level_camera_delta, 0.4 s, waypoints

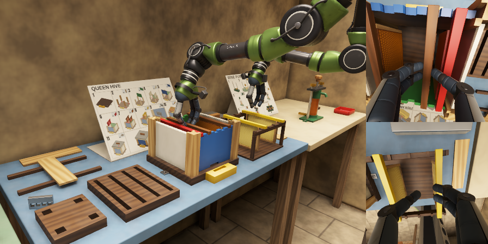R 329 273 1205, 4 100 2, 72 -4 69, 23, tips 0 -21 145, 12 20 146, -12 20 146. L 25 290 939, 6 100 5, -73 8 -68, 14, tips 0 16 144, 12 -15 147, -12 -15 147. Base. Camera 455, 1 29 96, 100 -3 0

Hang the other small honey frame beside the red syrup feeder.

R515505505500500500499t500500500i500500500m500500500 L500475500501501500513t500511501i500491500m500491500 B501501500
